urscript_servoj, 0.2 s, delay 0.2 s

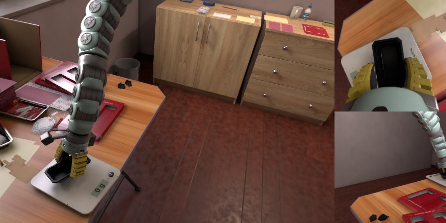R joints -120 -1 23 8 39 -12 -114, 508 229 808, 40 15 -91, 37 -93 1, 56. Torso joints 801. Camera 489 740 1403, -39 -67 -63, -89 44 9
servoj([-2.0894, -0.0231, 0.4099, 0.1310, 0.6842, -0.2145, -1.9961])
rq_move(90)
set_torso([0.801])

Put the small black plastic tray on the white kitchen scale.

servoj([-2.0754, 0.0413, 0.3748, 0.0532, 0.6925, -0.1646, -2.1969])
rq_move(97)
